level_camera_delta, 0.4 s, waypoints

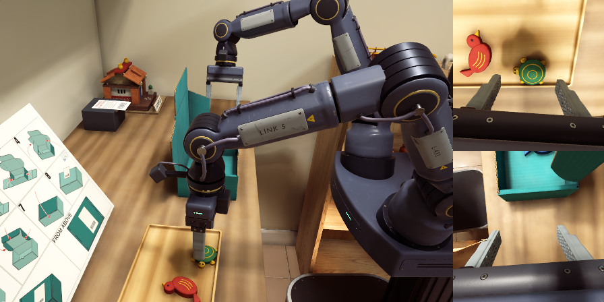R 12 428 1057, -1 93 -38, -100 0 3, 80. L -18 498 537, 0 100 1, 17 -1 99, 78. Base. Camera 1393, 3 49 87, 100 -5 0

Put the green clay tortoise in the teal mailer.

R500500500 L499548501499495500500 B500500500
